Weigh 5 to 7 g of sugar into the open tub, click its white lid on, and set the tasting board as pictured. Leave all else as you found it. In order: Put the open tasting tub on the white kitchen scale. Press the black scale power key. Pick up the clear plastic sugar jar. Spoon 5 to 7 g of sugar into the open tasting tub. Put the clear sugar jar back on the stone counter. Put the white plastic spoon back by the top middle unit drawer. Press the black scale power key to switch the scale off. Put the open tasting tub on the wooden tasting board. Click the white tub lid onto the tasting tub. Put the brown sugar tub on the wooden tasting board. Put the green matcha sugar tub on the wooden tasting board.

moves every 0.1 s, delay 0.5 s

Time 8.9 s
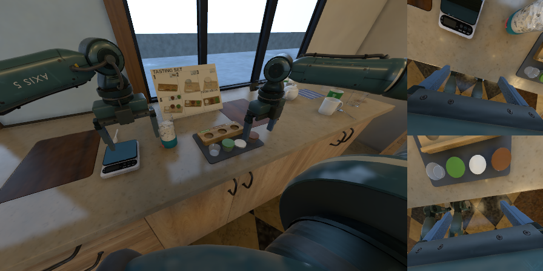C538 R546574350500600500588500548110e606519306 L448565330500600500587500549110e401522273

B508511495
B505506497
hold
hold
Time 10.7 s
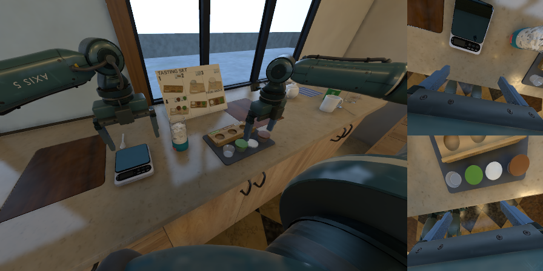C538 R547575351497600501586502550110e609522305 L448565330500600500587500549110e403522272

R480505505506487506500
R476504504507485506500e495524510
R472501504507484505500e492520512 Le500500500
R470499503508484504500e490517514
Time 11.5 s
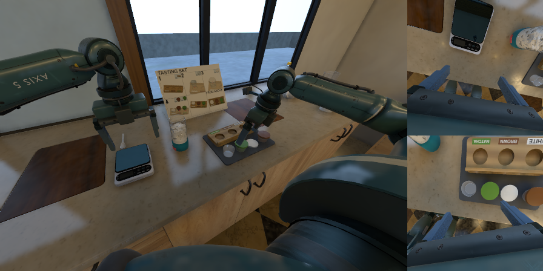C538 R537580354477597510565507576110e611542307 L448565330500600500587500549110e403522272

R479494499506489501500e491504510
R484495500505492501500e490502509
R489496500504494501500e495501505
R494498500e497500503
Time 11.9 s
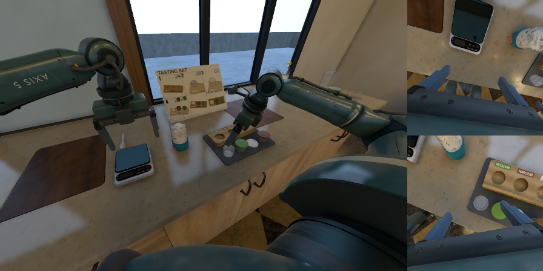C538 R522578355468593516542499591110e604549316 L448565330500600500587500549110e403522272

hold
R500500500500500500500
hold
hold
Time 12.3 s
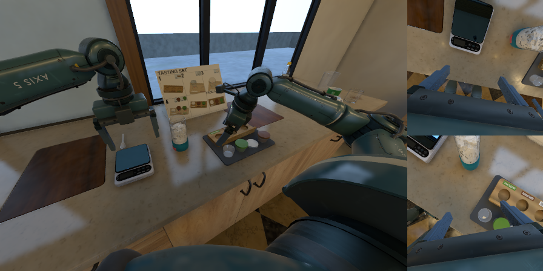C538 R514576355464591518528492596110e600550320 L448565330500600500587500549110e403523272

R503504501500501500462
R506509503499501500500
R511517505497502501500
R515525507496503502500
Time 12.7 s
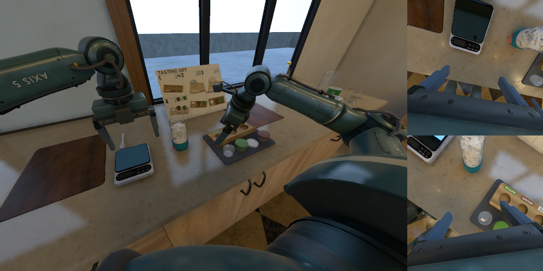C538 R513575355463591519527491596110e600550320 L448565330500600500587500549110e403522272

R518530508496504503500
R519530508496504503500
R515523507497503501500
R509514504498502501500
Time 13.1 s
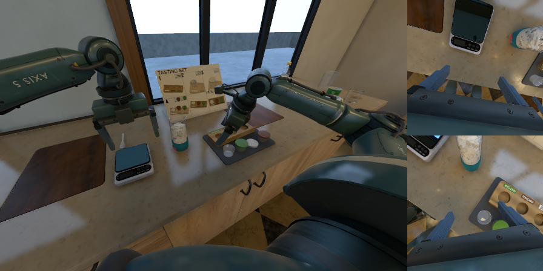C538 R515578356463591518528492596095e601549319 L448565330500600500587500549110e403522272

R504506502
R501502500
hold
hold
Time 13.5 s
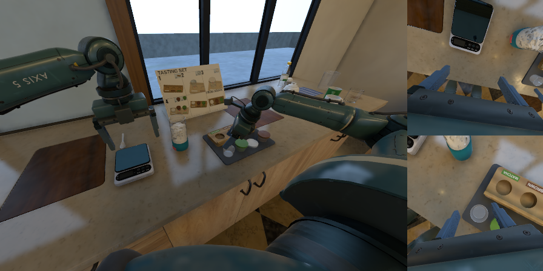C538 R523591360461591515534499594072e607546312 L448565330500600500587500549110e403522272

hold
R500505499
R501512499
R501516499
R501517499
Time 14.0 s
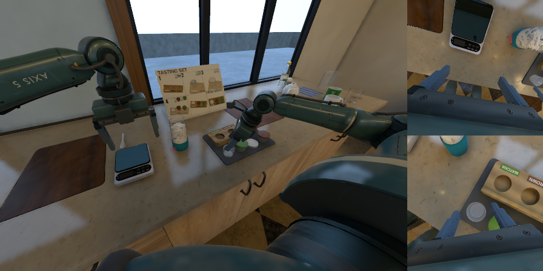C538 R524593360460591515535500594072e608546311 L448565330500600500587500549110e403522272

R501514499
R500510500
R500505500
hold
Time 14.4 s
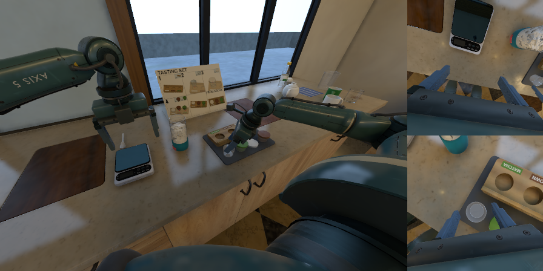C538 R524597360460591515535500594072e608546311 L448565330500600500587500549110e403522272

hold
R500500500500500500493
hold
hold
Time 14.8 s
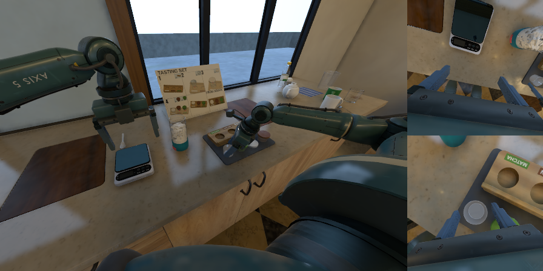C538 R524602360460591515535500594072e608546310 L448565330500600500587500549110e403522272

R500500500500500500493
hold
R500500500500500500493
hold
R500500500500500500493
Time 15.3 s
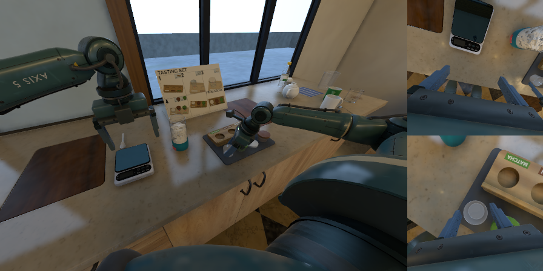C538 R525602360460591515535500594065e608546310 L448565330500600500587500549110e403522272

hold
hold
hold
R500500500500500500493
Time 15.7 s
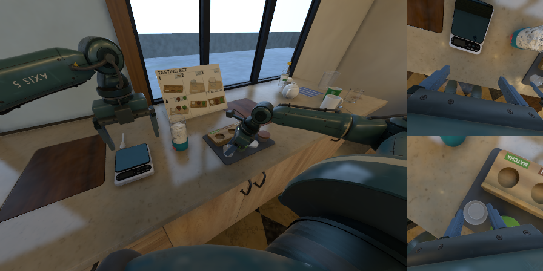C538 R525602360460591515535500594051e608546310 L448565330500600500587500549110e403522272

R500500500500500500504
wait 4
R500495500 L497501500500496497500
R500489500 L493503499500490493500
R498481500 L487505498499482487500
R496476499500501499500 L482507497499474481500
R488479498 L478507497499469478500
R478486497500502500500 L477505497498467477500
